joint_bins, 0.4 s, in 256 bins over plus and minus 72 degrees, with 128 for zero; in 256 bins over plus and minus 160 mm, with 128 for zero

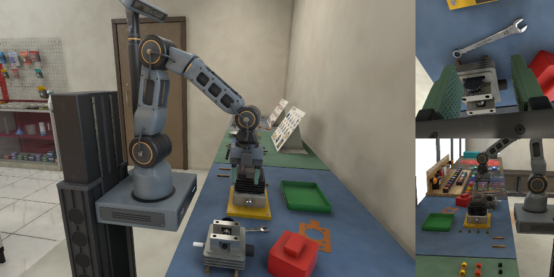R joints 8 2 127 -1 51 -98, 387 -51 165, 0 -1 -100, 100 1 0, 55. Torso joints 520. Base. Camera 382 -715 456, -16 96 -25, 99 17 1

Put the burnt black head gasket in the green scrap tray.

112 128 120 128 135 144 136 128 128 128 128
